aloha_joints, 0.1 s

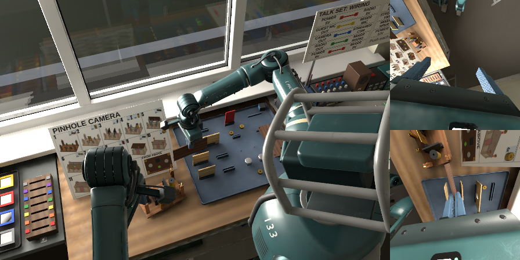R joints 86 67 -103 104 -96 74 -5, 428 -348 189, 0 0 -100, 68 -74 0, 3. L joints 122 34 -79 93 -60 115 -112, 390 147 567, 0 0 -100, 0 100 0, 110. Torso joints 499. Base. Camera 171 393 1226, 19 -60 -77, -96 -28 -2
[2.123, 0.601, -1.382, 1.627, -1.043, 2.011, -1.949, 1.00, 1.502, 1.174, -1.799, 1.813, -1.674, 1.296, -0.086, 0.03, 0.499, 0.000, 0.000, 0.000]

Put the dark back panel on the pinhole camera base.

[2.122, 0.602, -1.382, 1.627, -1.043, 2.011, -1.949, 1.00, 1.497, 1.013, -1.771, 1.726, -1.657, 1.321, -0.044, 0.00, 0.499, 0.000, 0.000, 0.000]
